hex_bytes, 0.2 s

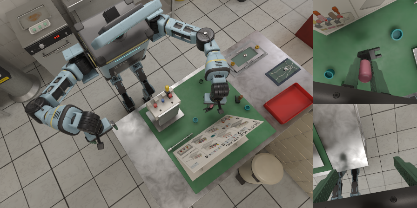R -305 901 210, 0 100 0, -83 0 -56, 110. L 256 1054 410, 0 100 0, -100 0 7, 20. Base. Camera 1180, -6 93 38, 100 6 0

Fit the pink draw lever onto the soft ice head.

80080080080080080000087199965580780E5B7FFF800800800
